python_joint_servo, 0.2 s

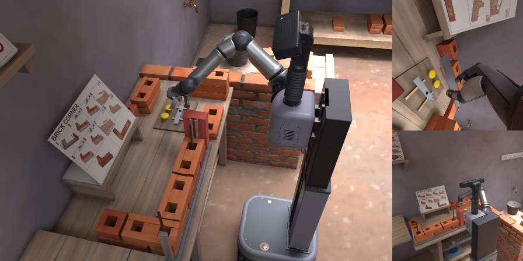R joints 130 24 33 96 -107 -54 66, 594 -185 233, 2 -46 -89, 100 -1 3, 12, tips 13 22 104, 12 56 105, 6 37 53, -8 36 46. Torso joints 757. Base. Camera 118 1022 1344, 21 -66 -72, -97 -24 -7
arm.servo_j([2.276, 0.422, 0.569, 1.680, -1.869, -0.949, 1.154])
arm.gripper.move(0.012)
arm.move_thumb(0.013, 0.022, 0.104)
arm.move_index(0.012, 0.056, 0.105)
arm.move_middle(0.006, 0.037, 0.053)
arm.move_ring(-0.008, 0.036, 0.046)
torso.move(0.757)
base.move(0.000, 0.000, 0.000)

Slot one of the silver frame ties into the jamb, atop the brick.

arm.servo_j([2.328, 0.305, 0.673, 1.709, -1.749, -1.066, 1.190])
arm.gripper.move(0.000)
arm.move_thumb(0.013, 0.032, 0.102)
arm.move_index(0.014, 0.046, 0.102)
arm.move_middle(0.006, 0.038, 0.053)
